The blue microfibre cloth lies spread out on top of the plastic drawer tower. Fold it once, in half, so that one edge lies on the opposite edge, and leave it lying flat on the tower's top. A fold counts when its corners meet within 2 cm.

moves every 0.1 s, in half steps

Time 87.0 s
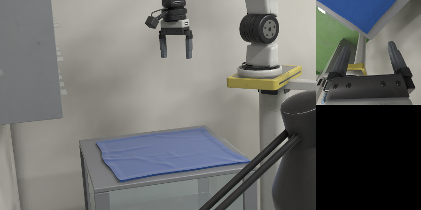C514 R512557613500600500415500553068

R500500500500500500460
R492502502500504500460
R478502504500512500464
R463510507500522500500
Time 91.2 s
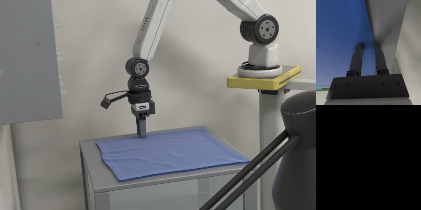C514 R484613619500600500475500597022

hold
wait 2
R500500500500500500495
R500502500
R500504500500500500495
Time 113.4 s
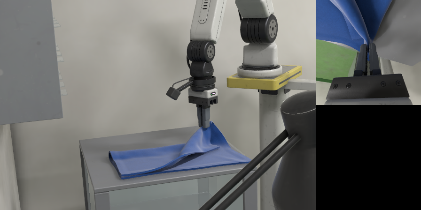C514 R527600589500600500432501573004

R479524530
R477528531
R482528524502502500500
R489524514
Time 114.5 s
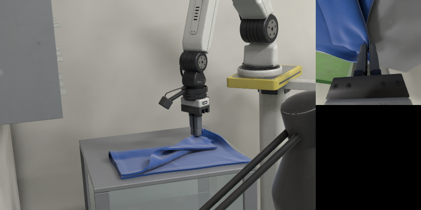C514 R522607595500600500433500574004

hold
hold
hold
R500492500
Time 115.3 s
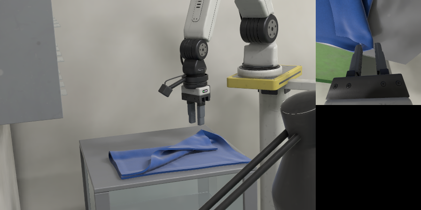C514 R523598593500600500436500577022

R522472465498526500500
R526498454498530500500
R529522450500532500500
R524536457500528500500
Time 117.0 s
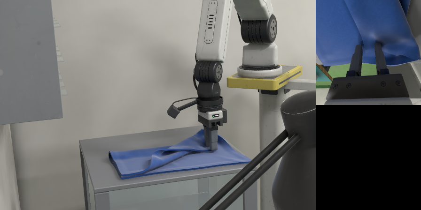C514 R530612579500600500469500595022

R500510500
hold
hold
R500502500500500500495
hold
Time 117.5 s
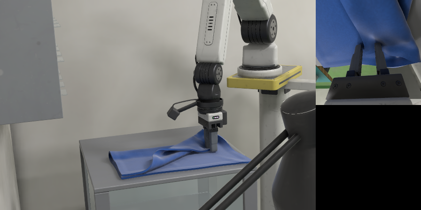C514 R530613579500600500469500595021

hold
R500502500498500500495
hold
R500502500500500500496
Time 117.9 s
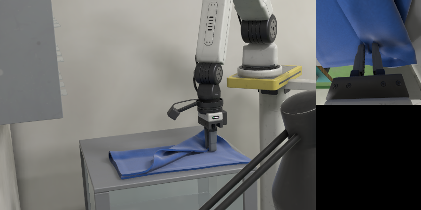C514 R530613579500600500469500595012

hold
R500502500500500500497
hold
hold
hold
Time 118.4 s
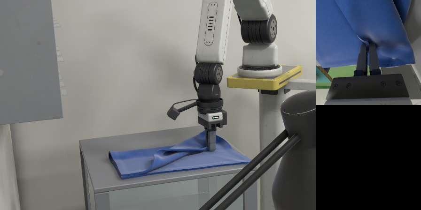C514 R530613579500600500469500595003

R500502500500500500497
hold
hold
R495502505500500500504
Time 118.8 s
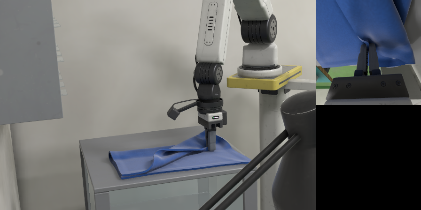C514 R530613579500600500469500595003

R487502509
R482502512
R478502512
R482502512
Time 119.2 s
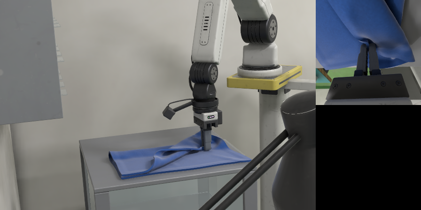C514 R527613581500600500469500595003

R487500509
R496488503
R503472495500502500500
R515460483500504500500
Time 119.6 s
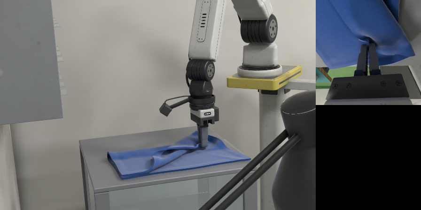C514 R526610582500600500469500595003

R527458470500506500500
R537466462500506500500
R543476457500506500500
R544488453500506500500
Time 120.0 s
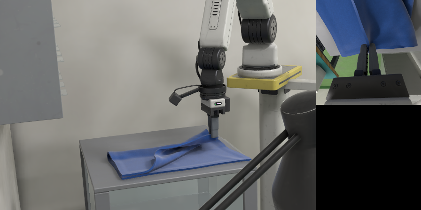C514 R533602574499600500473500596003

R543498451500506500500
R541510457500504498500
R536520463500504498500
R525522473500504500500
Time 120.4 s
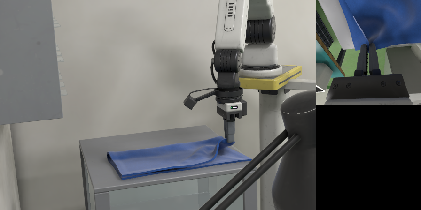C514 R542604565500600500477500597003

R515520485500504500500
R507512493498502500500
hold
hold
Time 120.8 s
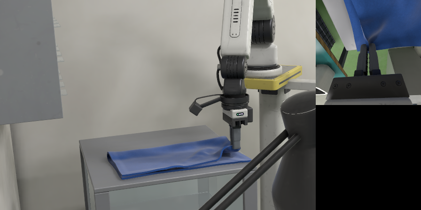C514 R544607562499600500478500598003

hold
R508500490
R517502482
R521510482
R519518484
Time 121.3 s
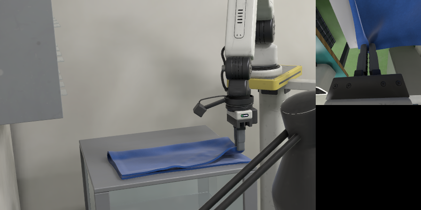C514 R547608560499600500478500598003

R514520489
R507516495500500498500
R502510498
hold
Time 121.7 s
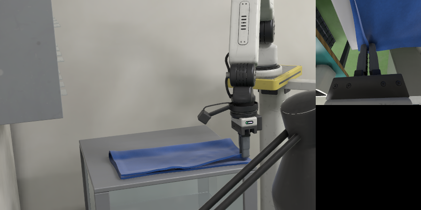C514 R548611558500600500478500598003

hold
hold
R502500500500500500517
hold
R500500500
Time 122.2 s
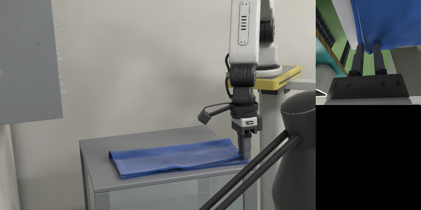C514 R549611558500600500478500598020

hold
R496492501
R492478502
R476466505500500502500
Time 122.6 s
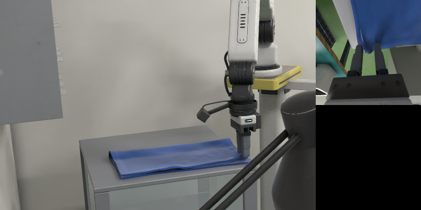C514 R548609558500600499478501598020

R453460509
R429462512501500504500
R413472515499498504500
R407480516499498504500
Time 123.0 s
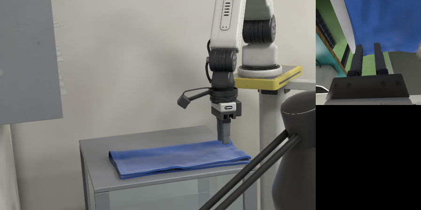C514 R534601561498600499478500597020

R405486516499500504500
R403490515499500506500
R403494517
R403498517501498504500
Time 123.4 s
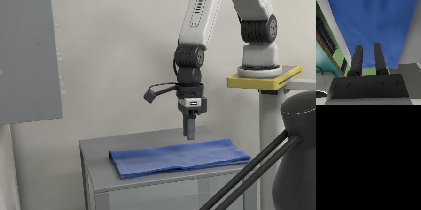C514 R513599564495600499477500597020

R403500517499498504500
R403504517499498504500
R403506517499500504500
R405512516499500506500
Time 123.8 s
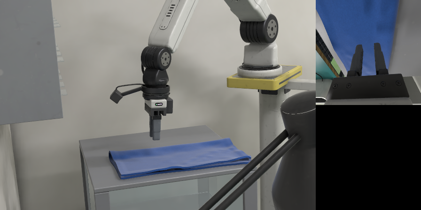C514 R492600568492600498476500597020

R407520516499498506500
R417532514499498504500
R435544513499500504500
R459544508
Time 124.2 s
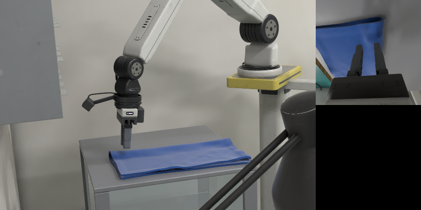C514 R474606572489599497475500597020

R480536504
R494524499
R500512500
hold
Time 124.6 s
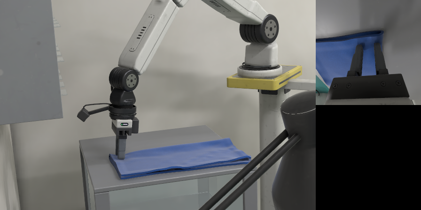C514 R472612572488599497476500597020

R500500500
hold
R500490500
R502470502
R508450509
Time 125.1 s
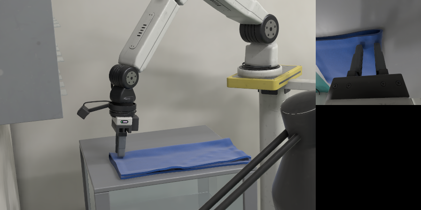C514 R472609572488599497476500597020

R516434519
R522428528
R527430535
R535436542
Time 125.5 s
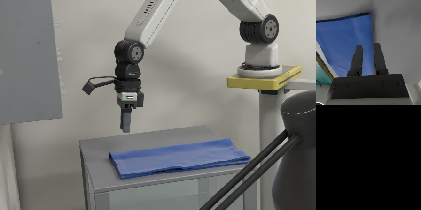C514 R476594578488599497476500597020

R538440548
R535450546
R530462539
R521476526
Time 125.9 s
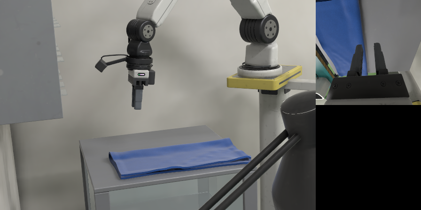C514 R484583587488599497476500597020

R508488511
hold
R500500500
hold
